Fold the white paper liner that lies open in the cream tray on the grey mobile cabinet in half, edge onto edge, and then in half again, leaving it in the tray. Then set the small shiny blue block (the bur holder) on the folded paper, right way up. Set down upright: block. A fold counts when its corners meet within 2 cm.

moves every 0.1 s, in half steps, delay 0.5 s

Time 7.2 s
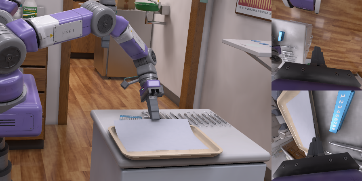C515 R530622603522581445477559578002e475536587 L477577673500600499471501596000e412488653

R513464456533500512500 L545528406480492491500
R514468455534500510500 L545528406481492490500
R515474452534500510500 L543528408481494490500
R515478452534500510500 L543528408480494491500
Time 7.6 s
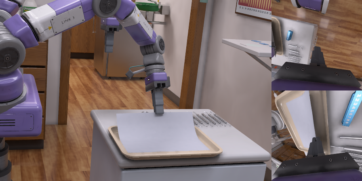C515 R532613595516593467473537589002e478519569 L484581659505599490468511594000e415489652

R515482452533500512500 L544528409480492491500
R516484450533502512500 L543528408480492491500
R515490452534502510500 L543528408480494491500
R514496455534500510500 L545528406481494490500
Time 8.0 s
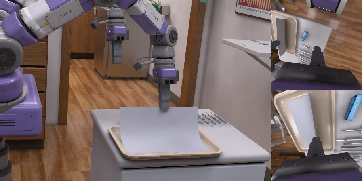C515 R535606585508599492471511595002e480512548 L493587639512596476464527589000e423491650

R516504456534500510500 L546526408482492491500
R514512457534500510500 L544526409481492490500
R513518459534500510500 L543528408480492491500
R511524463534500510500 L544528409480492491500
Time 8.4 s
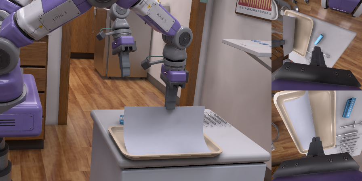C515 R538603574500599517472484595002e480512530 L503594618520591463462542582000e432495649

R509528467532500510500 L547530409481494490500
R509530470530502509500 L546532411481494490500
R509538470526502507500 L545538414
R509548470519500505500 L548544419495498497500
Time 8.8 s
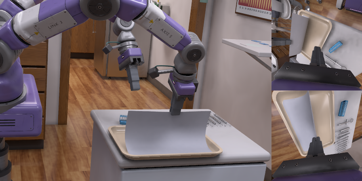C515 R541605565493591542475458587002e482520515 L512600598528583452460556573000e442503647

R508556475515500506500 L546548423
R506558479512500505500 L540546436
R503546485510500502500 L528532456
R502530490506502501500 L517520473
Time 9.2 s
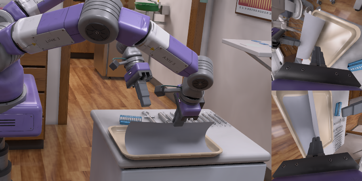C515 R543612557488578561478438576002e485533505 L522607578534575444461566564000e454515643

R501514494503502500500 L508508488
R500504500
hold
hold
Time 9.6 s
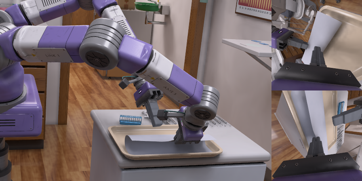C515 R545623553486572568480430569002e487547503 L530616564535574443461567563000e463525631

L500508503
L498518504
L498532510
L496544514
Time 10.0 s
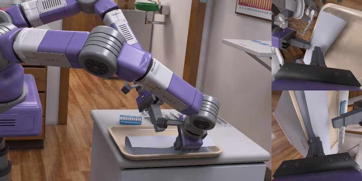C515 R545625552486571569481429568002e487549502 L531618562535574443461567563000e464527630

L497546513
L498538510
L498526504
L498520501
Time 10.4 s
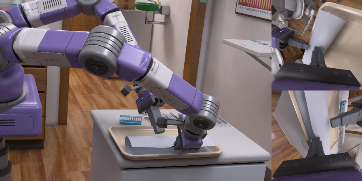C515 R545625552486571569481429568002e487549502 L531621564535574443461567563000e465529631

L500510500
L498504501
L498494501
L494480499
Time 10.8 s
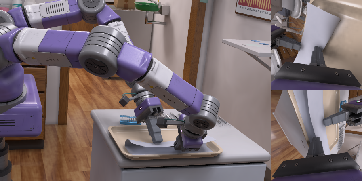C515 R545625552486571569481429568002e487549502 L530630566535574443461567563000e466536634

L478462492
L458456483
L432472473
L419498471
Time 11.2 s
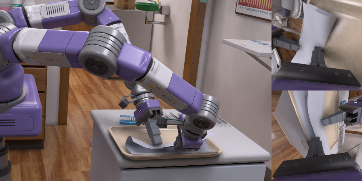C515 R545625552486571569481429568002e487549502 L530630566535574443461567563000e466536634

L439524483
L468540495
L488540502
L497528500
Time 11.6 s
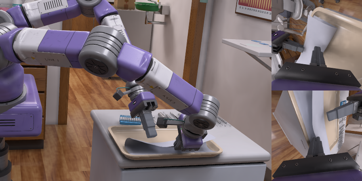C515 R545625552486571569481429568002e487549502 L521623562535574443461567563000e463527635

L500514500
L498504501
L498494501
L504480502
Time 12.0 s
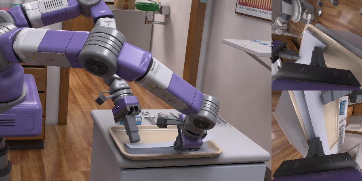C515 R545625552486571569481429568002e487549502 L512629560535574443461567563000e464532638

L522464505500498500500
L545458514500496500500
L572470521500492500500
L591488526500490500500
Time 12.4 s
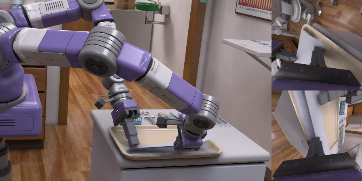C515 R545625552486571569481429568002e487549502 L512630560535574443461567563000e464533639

L598498525500490500500
L601500528500490500500
L601500528500490500500
L598500528500490500500
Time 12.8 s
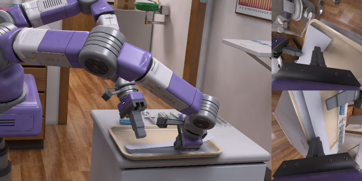C515 R545625552486571569481429568002e487549502 L522622563537574444459567562000e463527635

L598500528502490499500
L594506529502490499500
L562524522
L528540516499496498500
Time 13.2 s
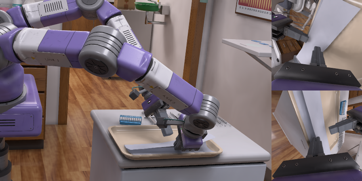C515 R545625552486571569481429568002e487549502 L544622569541574447454567558000e467534628

L510538510
L504526505
L501514502
L501502502
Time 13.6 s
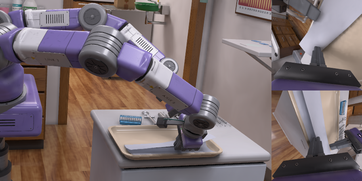C515 R545625552486571569481429568002e487549502 L562625574543575450451566556000e470549619

L500494500
L498482501
L492464496499504498500
L481458492496508495500
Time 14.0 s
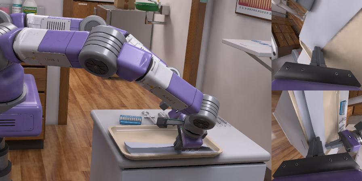C515 R545625552486571569481429568002e487549502 L563630575545574450451567555000e471555619

L470470489491516492500
L462488485485524491500
L460500483484526490500
L463506486484524490500
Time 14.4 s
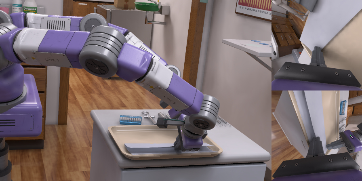C515 R545625552486571569481429568002e487549502 L562626575544574449451568555000e470550621

L474524493489514493500
L486538501
L491536502
L498526501
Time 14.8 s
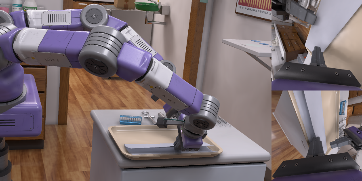C515 R545625552486571569481429568002e487549502 L555623572540566436465575555000e469547631

hold
L501504502
hold
hold
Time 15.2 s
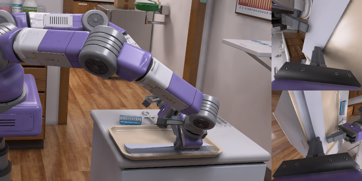C515 R545625552486571569481429568002e487549502 L551629572538561431470579554000e469554637

hold
hold
hold
hold
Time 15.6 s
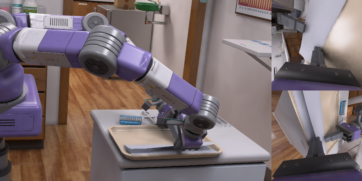C515 R545625552486571569481429568002e487549502 L551630571538561430471579553000e469555637

R502502499e500506497 L500506503e503498495
Re502504499 Le503496495
Re503498500 Le502498496
Re505494503 Le503498495
hold
Re503496500 L500508500e499502496
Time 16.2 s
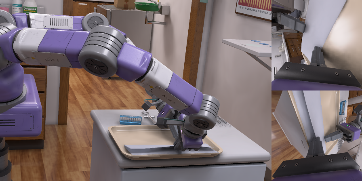C515 R545625552486571569481429568002e487549502 L551630571538561430471579553000e469555636

Re504494505 Le499500493
Re505490509 Le500496487
Re505492506 Le500498487
Re504494507 Le498500488
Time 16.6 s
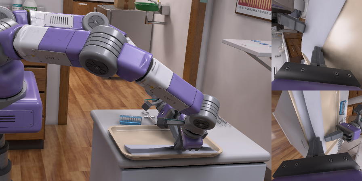C515 R545625552486571569481429568002e488548502 L551630572538561430471579553000e469554636

Re503494510 Le497500487
Re503494510 Le497500484
Re502494512 Le496502483
Re502496512 L500506503e495502481
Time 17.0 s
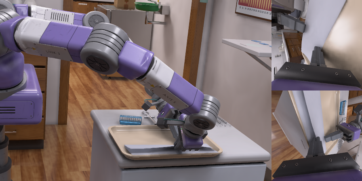C515 R545625552486571569481429568002e488547504 L551630571538561430471579553000e469553634

Re501496514 Le492504478
R500500500e500498516 Le491506474
Re500498513 Le491506476
Re500498510 Le493506482
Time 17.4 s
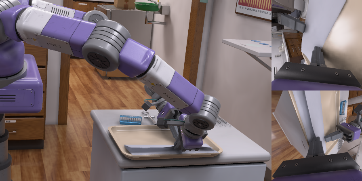C515 R545625552486571569481429568002e489545506 L551630571538561430471579553000e469553631

hold
R500498500e500500503 L500504500e496502493
Le498502494
hold
